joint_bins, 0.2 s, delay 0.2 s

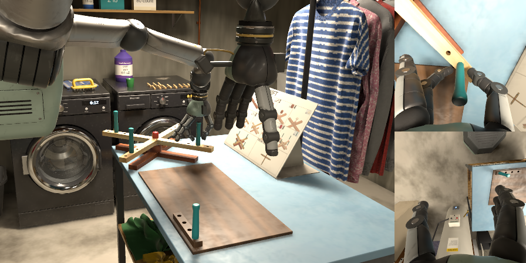R joints -14 133 24 125 -67 36 57, 415 -336 379, 0 0 -100, 0 100 0, 126, tips 0 -75 145, 23 74 147, 0 74 147, -23 74 147. L joints 89 30 -128 33 -66 31 -80, 657 473 105, -1 1 -100, 100 1 -1, 27, tips 0 23 145, 23 -92 138, 0 -22 147, -23 -93 136. Torso joints 800. Base. Camera 82 -922 580, 36 89 -29, 93 -37 2

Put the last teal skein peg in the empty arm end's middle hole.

128 128 128 128 128 128 128 255 128 128 128 128 128 128 128 128 128 128 128 128 145 134 131 143 114 123 127 56 128 128 128 128 129 128 128 128 128 128 128 128 128 128 128 128
